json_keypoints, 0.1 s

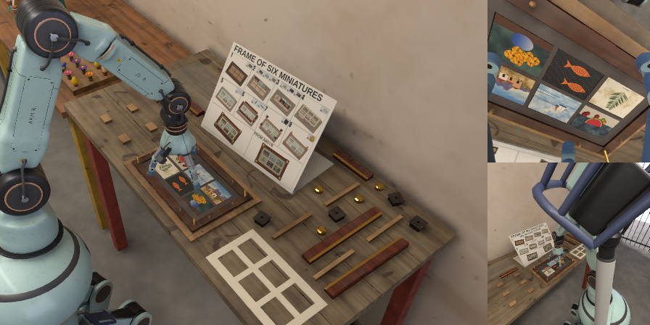R 337 -146 84, 0 1 -100, 26 97 1, 142, tips 0 -82 147, 71 41 147, -71 41 147. Base. Camera -368 -891 1075, 58 43 -69, 61 -80 1
{"arm": {"points": [336.7, -146.5, 204.3, 316.0, -224.1, 83.8, 357.5, -67.4, 84.8], "thumb": [0.0, -82.1, 146.6], "index": [70.7, 40.8, 147.0], "middle": [-71.0, 40.5, 146.8]}, "base": [0.0, 0.0, 0.000]}

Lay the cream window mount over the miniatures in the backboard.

{"arm": {"thumb": [0.0, -81.1, 146.6], "index": [71.3, 40.6, 147.2], "middle": [-71.4, 40.6, 146.8]}}
